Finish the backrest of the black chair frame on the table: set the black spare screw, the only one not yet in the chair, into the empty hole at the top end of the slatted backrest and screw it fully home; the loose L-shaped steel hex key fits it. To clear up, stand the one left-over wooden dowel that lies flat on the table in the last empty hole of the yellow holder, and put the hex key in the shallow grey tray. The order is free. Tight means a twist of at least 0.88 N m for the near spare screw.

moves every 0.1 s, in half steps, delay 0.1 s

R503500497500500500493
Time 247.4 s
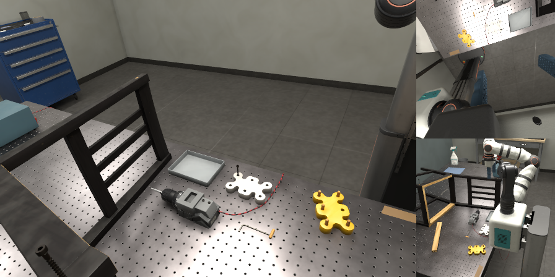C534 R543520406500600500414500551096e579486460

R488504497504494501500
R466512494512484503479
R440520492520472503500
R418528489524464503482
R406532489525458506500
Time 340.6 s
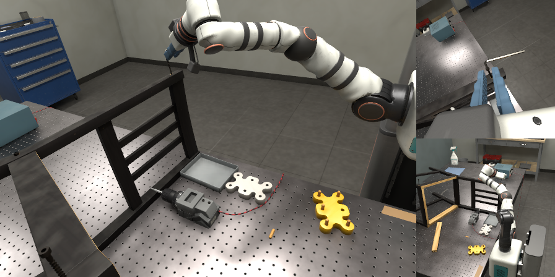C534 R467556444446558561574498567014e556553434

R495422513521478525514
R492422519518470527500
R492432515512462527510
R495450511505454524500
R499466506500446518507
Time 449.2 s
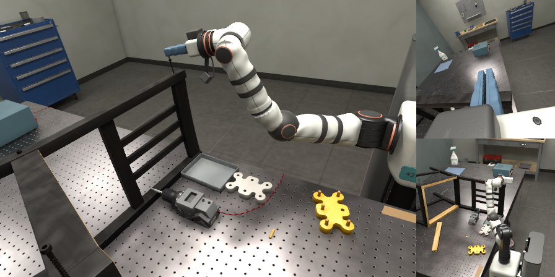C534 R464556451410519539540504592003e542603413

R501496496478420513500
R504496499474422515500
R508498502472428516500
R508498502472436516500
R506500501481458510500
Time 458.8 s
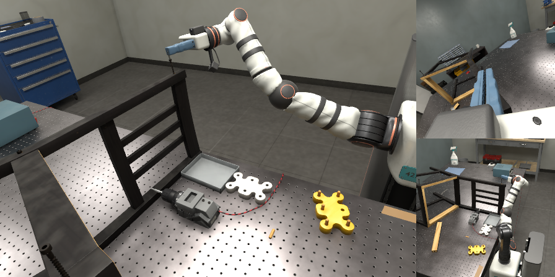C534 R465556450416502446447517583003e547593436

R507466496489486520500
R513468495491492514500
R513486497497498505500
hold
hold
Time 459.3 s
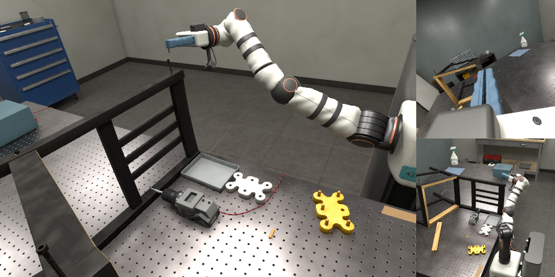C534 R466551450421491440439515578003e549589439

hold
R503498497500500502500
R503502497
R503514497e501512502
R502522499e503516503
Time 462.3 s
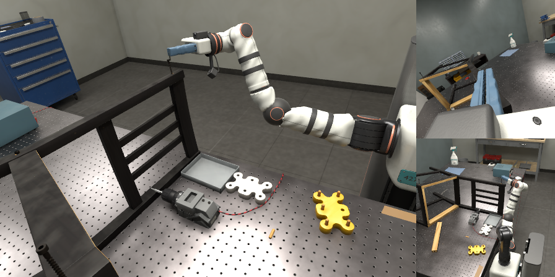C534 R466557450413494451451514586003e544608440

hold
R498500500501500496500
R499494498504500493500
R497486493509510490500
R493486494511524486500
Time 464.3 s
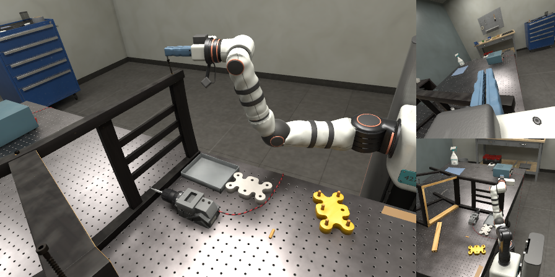C534 R464556450404500528528506596003e540617424

hold
R500502500
hold
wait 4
R500502500500502498500
R502504500500504498500
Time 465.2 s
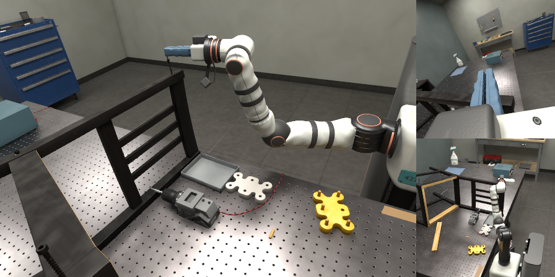C534 R463556450404500529529506596003e540617423

R502504500500504500500
R502504499500504498500
R502504499500506498500
R504504499500508498500
R505504497501508496500
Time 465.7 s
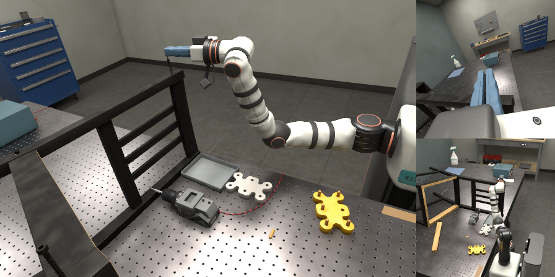C534 R464556450406499534534505594003e540618422

R505502497499508496500
R505502497499508496500
R505502497501508496500
R505504497500510498500
R505504497500510498500
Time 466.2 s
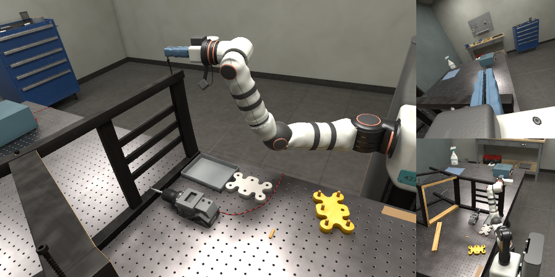C534 R464556450408501539539504592003e540616418

hold
hold
R505504497499494498500
R505504497496484499500
R505504497496482499500
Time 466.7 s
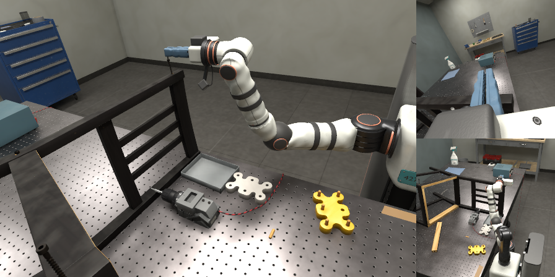C534 R464556450407501536536505593003e540616420

R505504497497482495500
R505504497497484493500
R503504497496486493500
R503504497496486491500
R503504497496486491500
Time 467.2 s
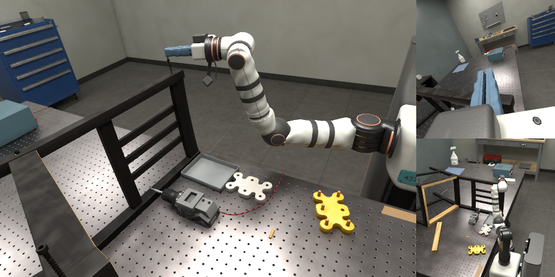C534 R464556450403504523523507597003e540616423

hold
hold
hold
R503504497497498493500
R503506497499498487500
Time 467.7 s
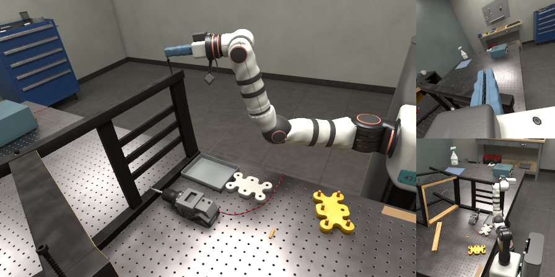C534 R463556450402507518519508598003e541613423

R501506496499504487500
R501506496499514487500
R500508498501538488500
R502508499505562489500
R502508499507564489500
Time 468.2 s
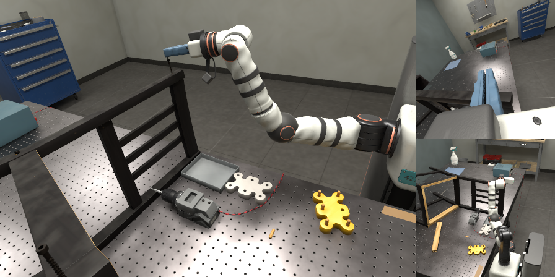C534 R463557450409515538539506592003e542606414

R502508499506558491500
R502508499506546493500
R503506497503512497500
R503506497498484500500
R503506497498478501500
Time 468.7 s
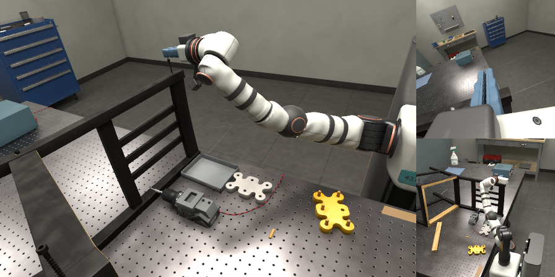C534 R463557451424516563564500577003e545599408

R503504497498480501500
R503504497498484500500
R503504497496486499500
R503504497496486499500
R503504497498488500500
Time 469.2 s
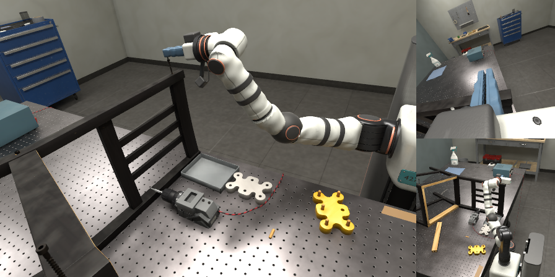C534 R463557450414516549550503586003e543604410

hold
R503504497499498498500
hold
hold
R503496497499496498500
R503492497499488498500
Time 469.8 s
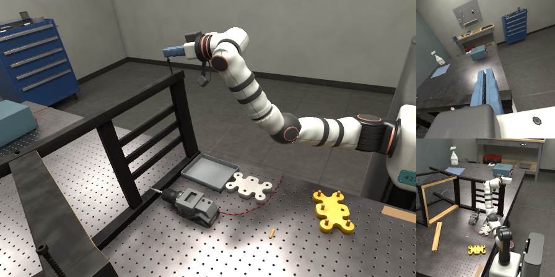C534 R463556450413516546547503588003e543604410

R500492498493462503500
R500494498490432506500
R501496496490412510500
R504496499491410512500
R510494500493442511500
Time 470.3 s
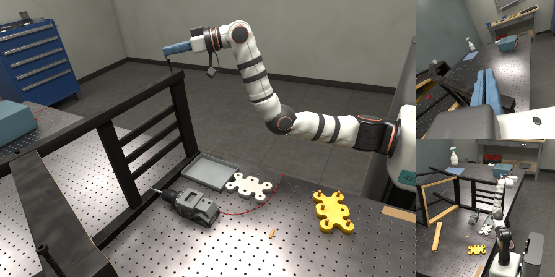C534 R462555450401513495496511599003e543603420

hold
hold
hold
hold
hold
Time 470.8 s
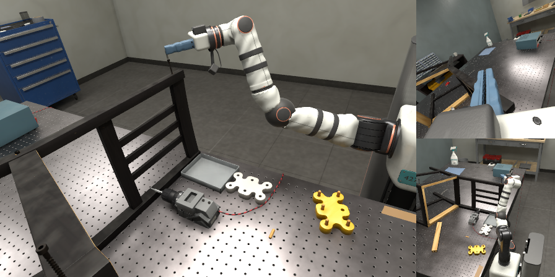C534 R463555450403509478479512597003e544601427

R502500500
R501500502
hold
hold
hold
R502498499496474509500
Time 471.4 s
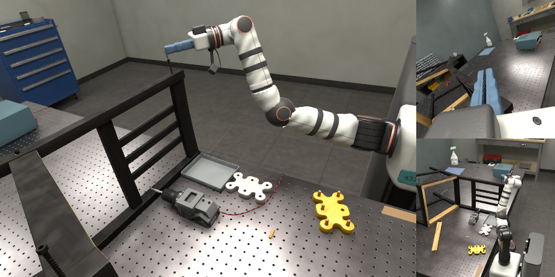C534 R463555451403509478479512597003e544601427

R502498499490450516500
R505500505488454516500
R508498502491466514500
R504498499491474510500
R503500497492480508500
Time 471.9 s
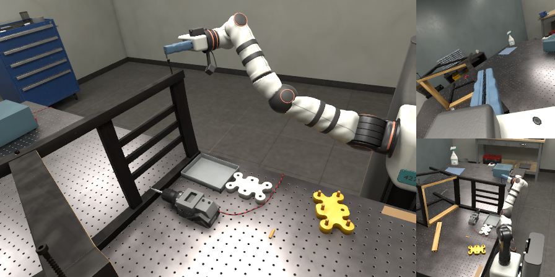C534 R463555451415496448448515584003e548593436

R504504499495494505500
R507504496500504502500
hold
hold
hold
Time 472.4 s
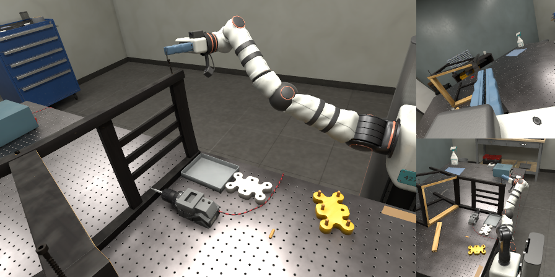C534 R463556451418491443442515580003e548594438

hold
hold
hold
R504500493
hold
R504500493
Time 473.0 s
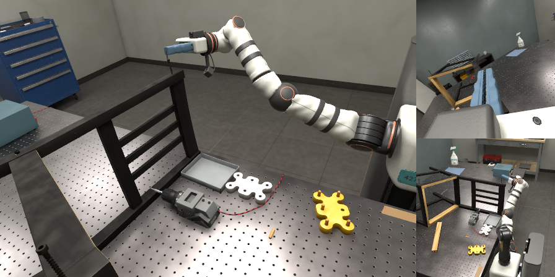C534 R464556451419491443442515580003e548595438

hold
hold
hold
R502504500502502500500
R502504500502506500500
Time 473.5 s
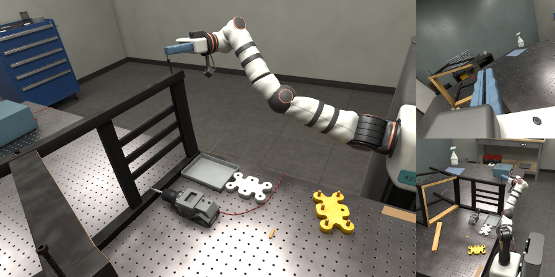C534 R464556450419491443442515580003e547596438

R502504500500508500500
R504504499500506498500
R504504499503506497500
R504504499503506497500
R504504499503506495500
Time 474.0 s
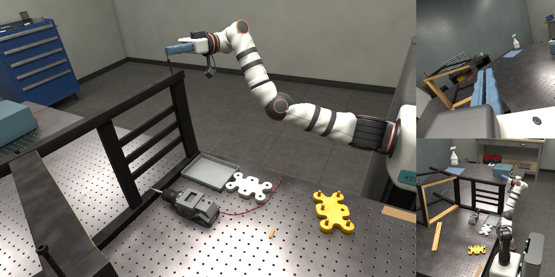C534 R464556451415492448448515584003e545603438

R503502497505506495500
R505502497
hold
hold
R501504496504502491500
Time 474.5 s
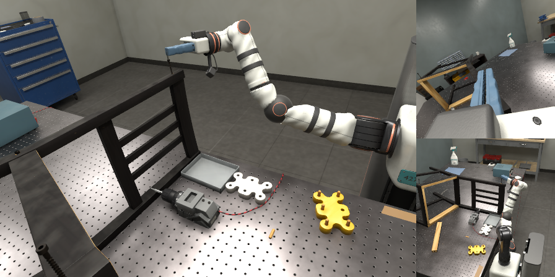C534 R464556450413495451451514586003e544603437

R501506494508506485500
R501506494510510484500
R501506494510514484500
R501506496507530487500
R501506496506548491500
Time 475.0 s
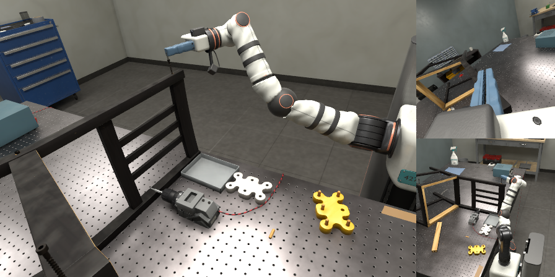C534 R464556450410506458459514590003e546596432

R501506496508556492500
R499506498509566490500
R499508498509578490500
R498508500510584490500
R498508500510582490500
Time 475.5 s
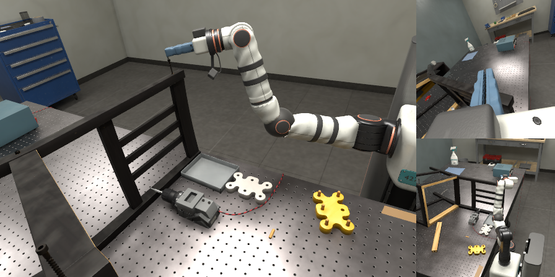C534 R463557450403515520521508597004e542606415

R500508500509572490500
R500508500506562491500
R500506498506550493500
R501506496503516497500
R501506496498484500500
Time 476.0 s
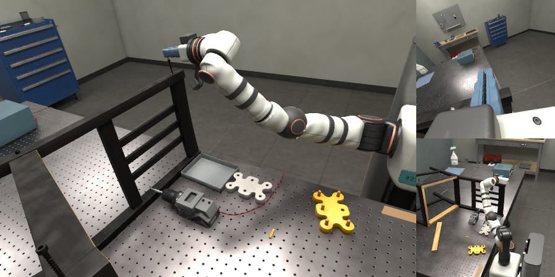C534 R463557450429516568569499572003e546598408

R501506496498476501500
R501504496498478501500
R501504496496484499500
R501504496496486499500
R501504496498486500500
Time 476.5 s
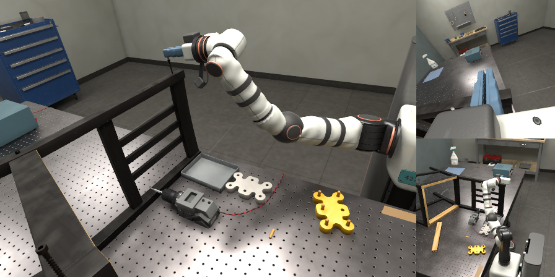C534 R463557450417516553554503584003e544603409

R501504496498488500500
hold
hold
R501502496500498498500
R503498497500496498500
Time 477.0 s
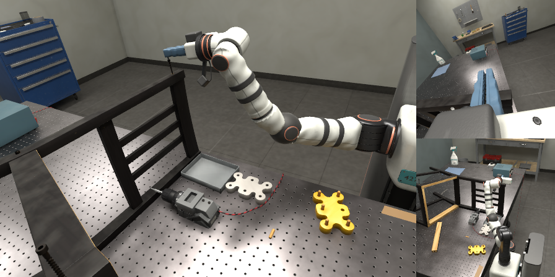C534 R463557450413516547548503588003e543604410

R502492499498490500500
R500492498493462503500
R500494498490430506500
R500496498489410512500
R504496499488404516500
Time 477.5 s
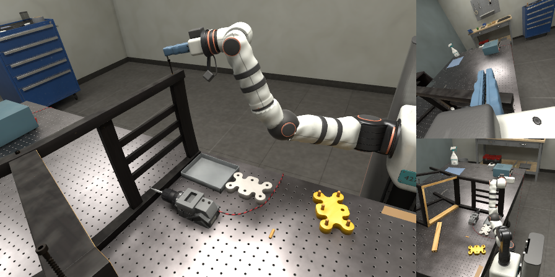C534 R463556450403516519521508598003e543604416

R510494500490426516500
R511494498491452514500
R505498495493466513500
R502500499491470512500
R503502503491470510500
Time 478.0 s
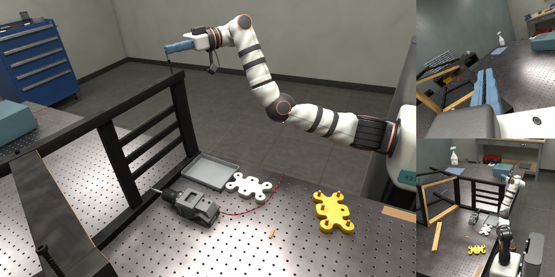C534 R464555450409501459459514590003e545599432

R503500503491470510500
R504500499492480508500
R507504497497496505500
R505506495501504502500
hold
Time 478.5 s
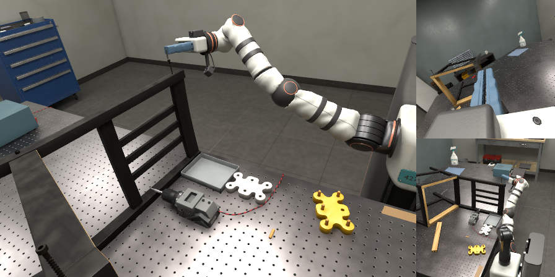C534 R464556451419490442441515580003e548596438

hold
hold
hold
R501504496500504498500
R503506497500506498500
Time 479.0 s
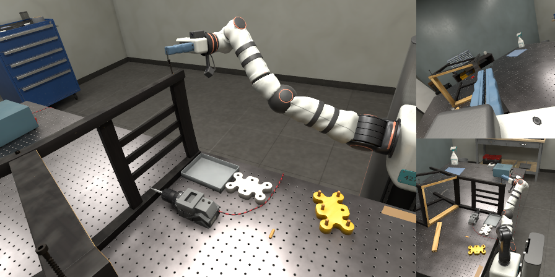C534 R464556451419490443442515580003e547597438

R505504497500506500500
R504504499502506499500
R504504499503506497500
R505504497503506497500
R505504497503506495500
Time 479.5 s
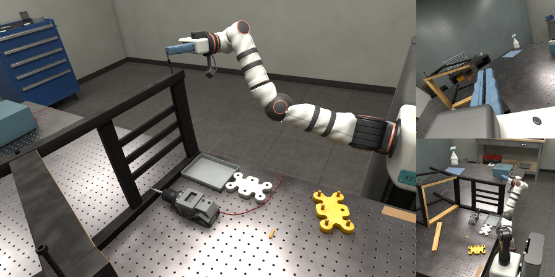C534 R464556451415492448447515584003e545605438

R503502497503506495500
R503502497503502497500
hold
hold
R503504497504504493500
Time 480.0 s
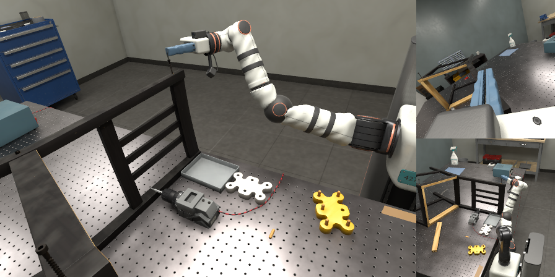C534 R464556450413495451450514586003e544604437

R501506494508506485500
R501506494510508484500
R501506494510514484500
R501506496508532485500
R501506496507548489500
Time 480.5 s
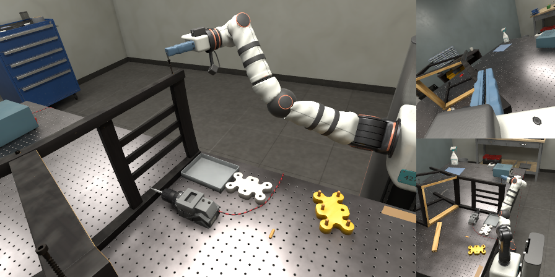C534 R464556450409507460461514591003e545599430

R501506496508556492500
R499508498508568492500
R499508498509578490500
R498508500509582488500
R500508500511582488500
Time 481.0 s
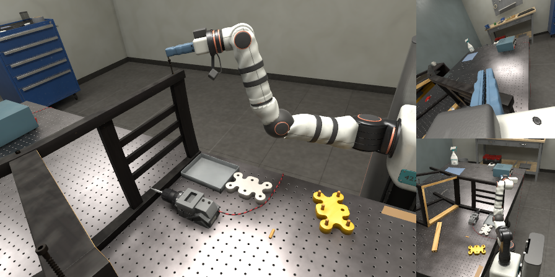C534 R464557450403514520521509597004e542607415

R500508500510574490500
R500508500509566490500
R500506498506548493500
R500506498500512498500
R500506498496482499500
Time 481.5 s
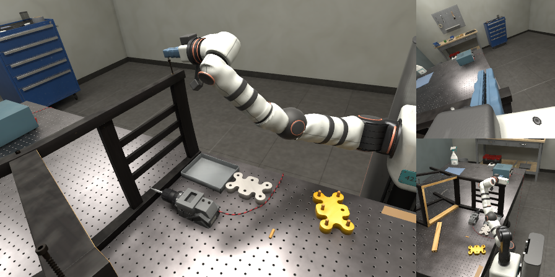C534 R464557450428516567568500573004e546598408

R501504496496476499500
R501504496498480500500
R501504496498484500500
R501504496498486500500
R501504496498488500500
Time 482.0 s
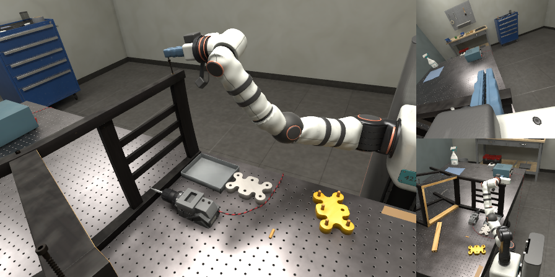C534 R464557450416516552553502585003e543604409

R501504496498490500500
hold
hold
R501496496499496498500
R500492498498488500500
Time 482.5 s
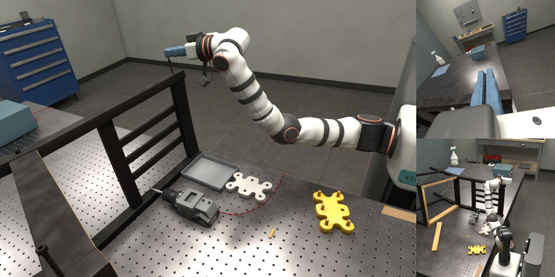C534 R464557450413516547548503588003e543604410

R500492498495460503500
R500494498490430506500
R500496498489410512500
R506496499488404516500
R510494500490424516500
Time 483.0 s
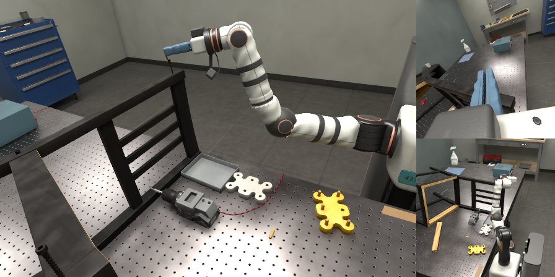C534 R463556450401513501503510599003e542604421

R511494498491452514500
R505498495491466512500
R502500499491468512500
R503500503491468512500
R505500503491470512500
